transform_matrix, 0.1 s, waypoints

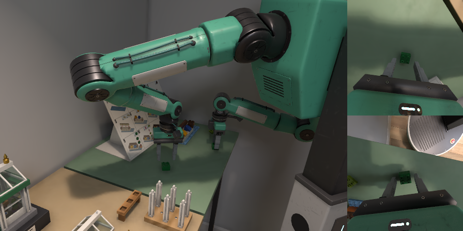R 411 61 26, -1 0 -100, -93 38 1, 50. L 316 346 55, -1 -1 -100, 20 98 -1, 50. Base. Camera -521 694 608, 85 -37 -38, -37 -93 7
right matrix: -0.375 -0.927 -0.010 0.411 -0.927 0.375 -0.003 0.061 0.006 0.008 -1.000 0.026; gripper: 0.050
left matrix: -0.980 0.198 -0.006 0.316 0.198 0.980 -0.005 0.346 0.005 -0.006 -1.000 0.055; gripper: 0.050
base: 0.000 0.000 0.000

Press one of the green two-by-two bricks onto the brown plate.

right matrix: -0.375 -0.927 -0.009 0.411 -0.927 0.375 -0.013 0.061 0.016 0.004 -1.000 0.020
left matrix: -0.980 0.198 -0.006 0.315 0.198 0.980 -0.005 0.347 0.005 -0.006 -1.000 0.055
